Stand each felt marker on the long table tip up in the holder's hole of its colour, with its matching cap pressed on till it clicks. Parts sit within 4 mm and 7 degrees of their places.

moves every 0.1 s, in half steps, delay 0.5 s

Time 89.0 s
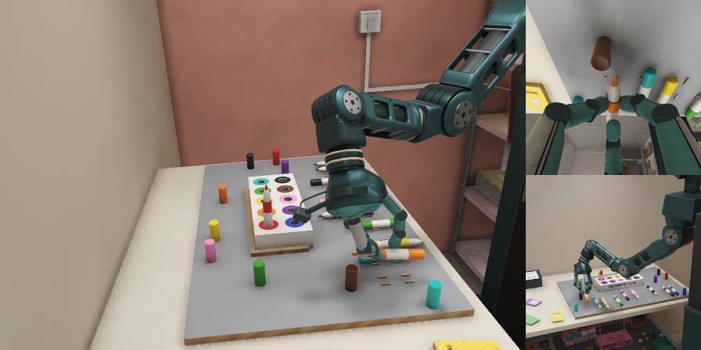C524 R540600400532595498540489591020t500485652i514508654m479512653e586561450

R435468587494504570500
R438480590500504571500
R441494587507504570500
R447504581514508564500
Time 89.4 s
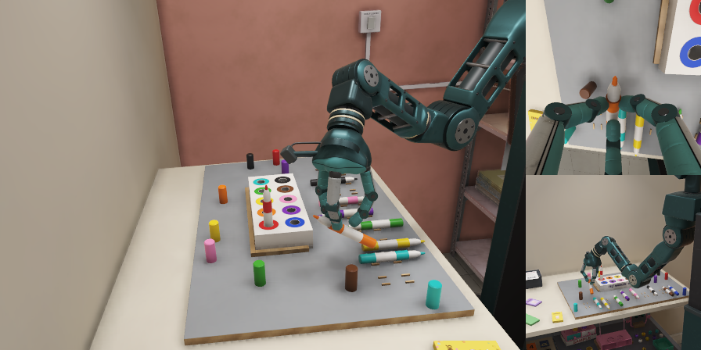C524 R524591413483597484540522589020t500485652i514508654m479512653e595573462

R454514565516510551500
R463516547513508539500
R479510526508504521500
hold
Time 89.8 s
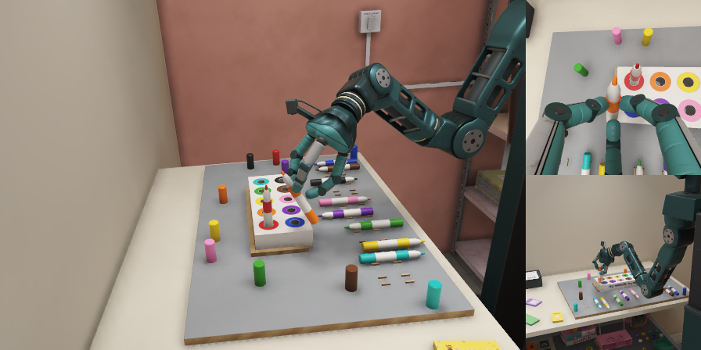C524 R509584432435574482524542587020t500485652i514508654m479512653e608582473

R500498500
hold
R500500500499500502500
R498506499500500504500
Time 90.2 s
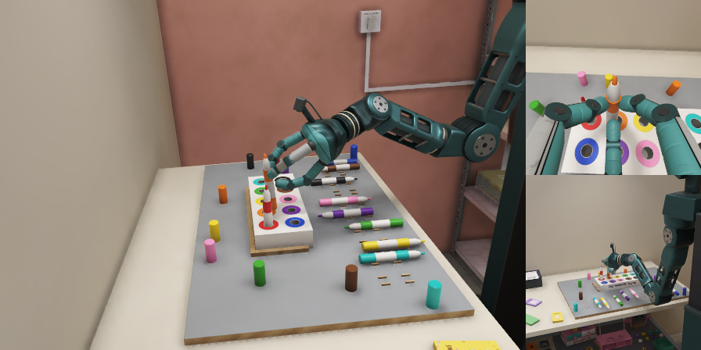C524 R500586445413549493515540590020t500485652i514508654m479512653e615584476

R498514499500500504500
R499514497
R501514498
R500514500
R500514500
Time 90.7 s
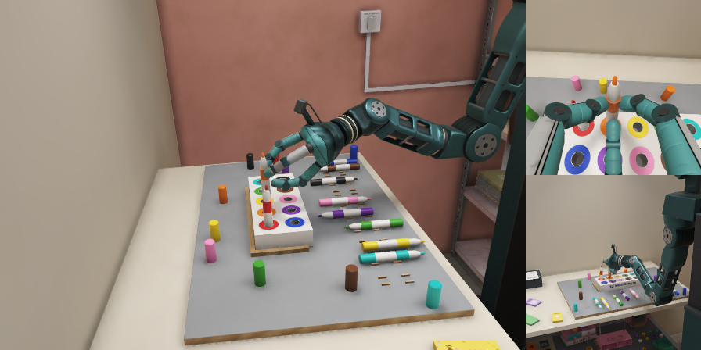C524 R499586446412547493515540590020t500485652i514508654m479512653e615584476

R500510500
hold
hold
hold
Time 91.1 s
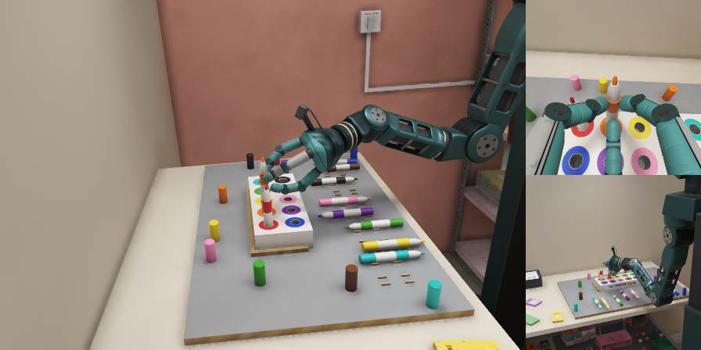C524 R499589445411546493514540590020t500485652i514508654m479512653e616585476

R502514501t500501500i499499499
R500528500t500499500i499500500
R500532500i501500500m499501500
R500528500t500499500i501500500m498501500
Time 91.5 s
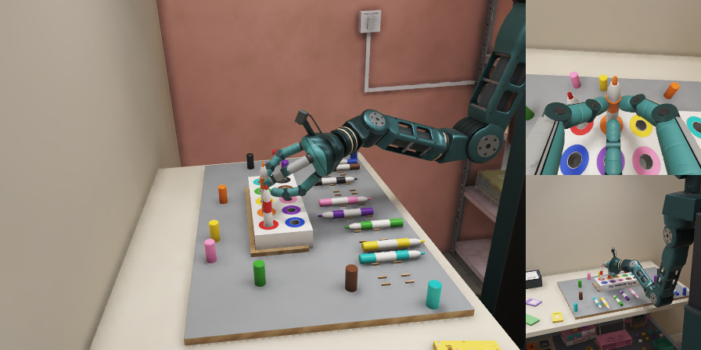C524 R499591445411546493514540590020t500485652i514508654m479512653e616585476

R502516501t500498499i501501499m497502500
R504504500t500497499i502501499m497502500
R509498500t500493500i507504499m497502500
R513496500i506503500m499501500
